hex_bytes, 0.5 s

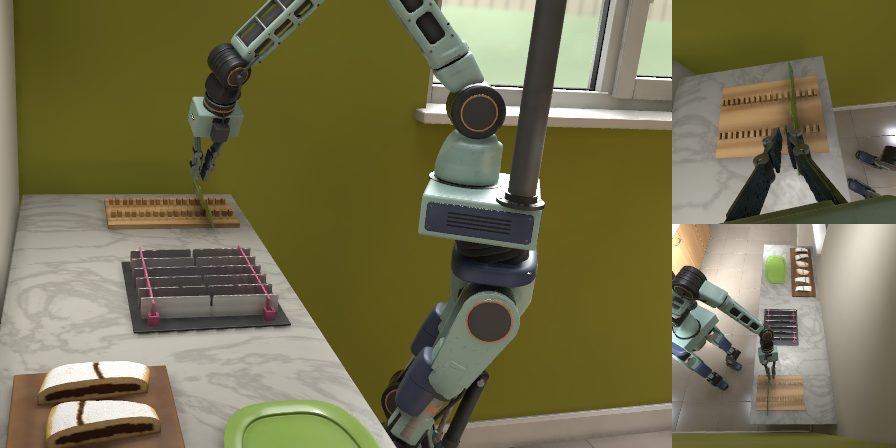R -256 447 1749, -23 87 43, 89 1 45, 10. Camera 567, 2 30 95, 100 -8 0

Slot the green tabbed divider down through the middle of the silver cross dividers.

9B98DDA4270C7EE98AED6
